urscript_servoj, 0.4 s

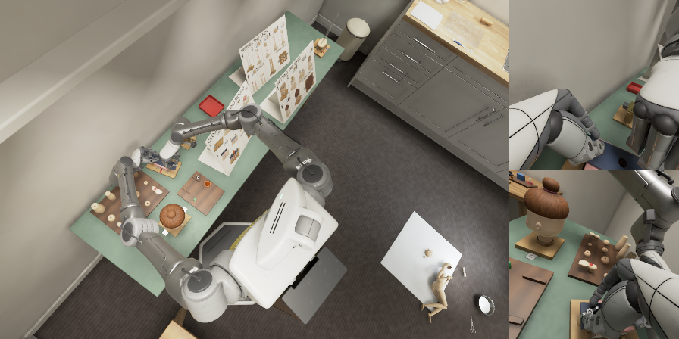R joints 63 27 -84 67 113 -45 -52, 615 -20 839, -17 1 -98, 4 100 0, 6, tips 16 34 134, 17 66 135, 7 47 77, -11 44 70. L joints 48 15 -42 41 104 -44 -21, 707 13 828, -30 -64 -71, -88 46 -4, 0, tips 17 -39 134, 17 -62 136, 7 -47 80, -11 -43 72. Torso joints 867. Base. Camera 147 204 2151, 12 -37 -92, -69 -70 19
servoj([1.1007, 0.4669, -1.4593, 1.1691, 1.9773, -0.7869, -0.9086]) # right
rq_move(239) # right
set_thumb([0.016, 0.034, 0.134]) # right
set_index([0.017, 0.066, 0.135]) # right
set_middle([0.007, 0.047, 0.077]) # right
set_ring([-0.011, 0.044, 0.070]) # right
servoj([0.8326, 0.2693, -0.7417, 0.7172, 1.8081, -0.7643, -0.3734]) # left
rq_move(255) # left
set_thumb([0.017, -0.039, 0.134]) # left
set_index([0.017, -0.062, 0.136]) # left
set_middle([0.007, -0.047, 0.080]) # left
set_ring([-0.011, -0.043, 0.072]) # left
set_torso([0.867])
set_base([0.000, 0.000, 0.0000])

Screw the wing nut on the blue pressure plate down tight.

servoj([1.1365, 0.4944, -1.4753, 1.2104, 2.0078, -0.7872, -0.8900]) # right
rq_move(229) # right
set_thumb([0.016, 0.032, 0.134]) # right
set_index([0.016, 0.069, 0.135]) # right
set_middle([0.007, 0.047, 0.079]) # right
set_ring([-0.011, 0.044, 0.071]) # right
servoj([0.8341, 0.2521, -0.7262, 0.6765, 1.8124, -0.7638, -0.4193]) # left
set_thumb([0.018, -0.041, 0.134]) # left
set_index([0.017, -0.062, 0.135]) # left
set_ring([-0.011, -0.044, 0.072]) # left
set_torso([0.865])
set_base([0.000, 0.000, 0.0002])
